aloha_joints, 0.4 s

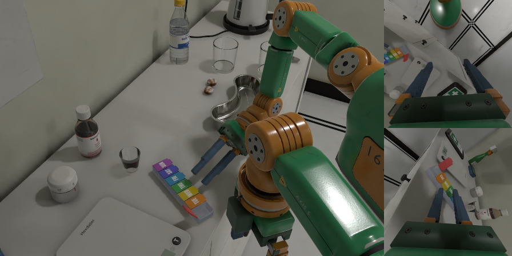R joints 40 95 -119 107 -111 -50 -58, 291 -296 47, 83 37 -41, 55 -47 69, 23. L joints 102 9 -83 91 102 -98 84, 329 -4 197, 0 0 -100, 0 100 0, 80. Torso joints 788. Camera 514 243 699, -25 -71 -66, -95 32 3
[1.772, 0.154, -1.454, 1.590, 1.775, -1.712, 1.462, 1.00, 0.693, 1.665, -2.075, 1.873, -1.930, -0.879, -1.012, 0.29, 0.788]

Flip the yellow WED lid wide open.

[1.772, 0.156, -1.454, 1.592, 1.775, -1.712, 1.464, 1.00, 0.673, 1.624, -2.097, 1.793, -1.938, -0.941, -0.980, 0.29, 0.788]
